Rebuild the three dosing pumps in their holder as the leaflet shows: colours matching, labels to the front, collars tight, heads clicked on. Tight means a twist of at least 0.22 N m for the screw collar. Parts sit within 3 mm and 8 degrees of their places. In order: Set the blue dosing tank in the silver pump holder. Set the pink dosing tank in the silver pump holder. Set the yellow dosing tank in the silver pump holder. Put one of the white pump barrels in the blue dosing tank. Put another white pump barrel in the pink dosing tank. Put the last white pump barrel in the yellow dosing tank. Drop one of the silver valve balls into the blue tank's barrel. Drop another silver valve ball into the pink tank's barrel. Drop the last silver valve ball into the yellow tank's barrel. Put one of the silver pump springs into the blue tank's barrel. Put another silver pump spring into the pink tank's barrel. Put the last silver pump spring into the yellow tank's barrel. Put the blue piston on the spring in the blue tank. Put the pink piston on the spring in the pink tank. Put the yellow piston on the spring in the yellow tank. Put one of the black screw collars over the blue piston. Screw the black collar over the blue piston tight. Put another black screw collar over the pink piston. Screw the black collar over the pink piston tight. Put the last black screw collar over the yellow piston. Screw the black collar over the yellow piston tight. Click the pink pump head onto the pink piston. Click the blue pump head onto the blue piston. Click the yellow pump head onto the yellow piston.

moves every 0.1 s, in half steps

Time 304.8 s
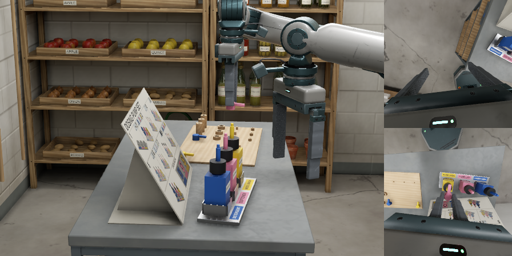C515 R531603692501600501475501403024e546554776 L558606566500600500463500593128e641552547

R478472370499494502500
R479498381
R484522401499496502500
R490538434
R494540466
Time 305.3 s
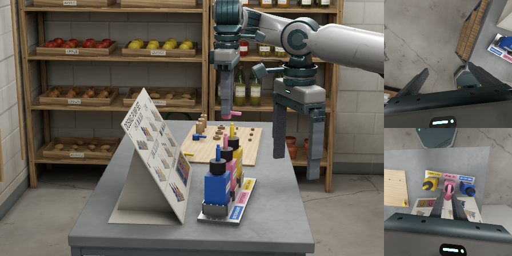C515 R527605670501600501478501402024e543553752 L558606566500600500463500593128e641552547

R498528490
hold
hold
hold
hold
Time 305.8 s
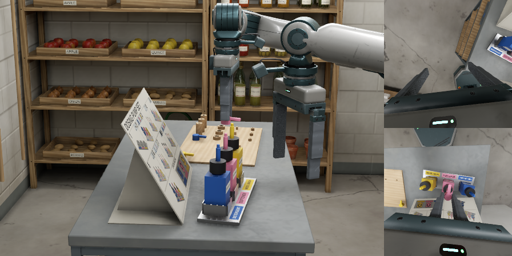C515 R527607669500600500478500402024e542555751 L558606566500600500463500593128e641552547

R502498501
hold
R502498504
hold
hold
R502498504
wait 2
